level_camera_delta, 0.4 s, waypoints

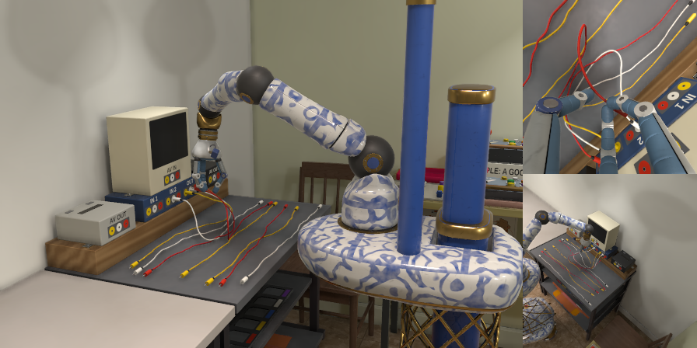R -185 458 1635, -10 99 -14, -98 -8 16, 16, tips 0 -34 147, 7 0 144, -7 0 145. Base. Camera 608, 0 25 97, 100 2 0

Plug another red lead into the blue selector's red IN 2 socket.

R481539562499511503497t500500499i490500495m512499494 B500500500
